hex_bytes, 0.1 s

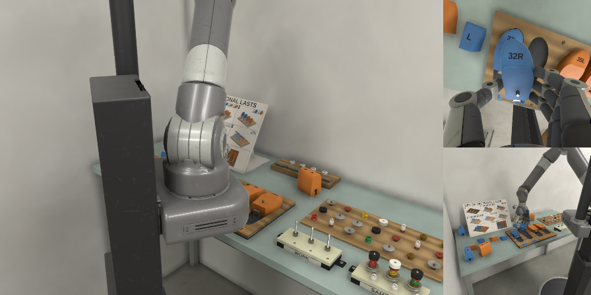R -48 587 1284, 0 100 0, 89 0 -45, 54, tips 0 -39 175, 30 38 178, 0 39 178, -30 37 178. Base. Camera 709, 0 38 92, 100 -1 0

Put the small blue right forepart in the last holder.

8308948607EB7EC8BBBD9800800800800800800800800800800800800800800800
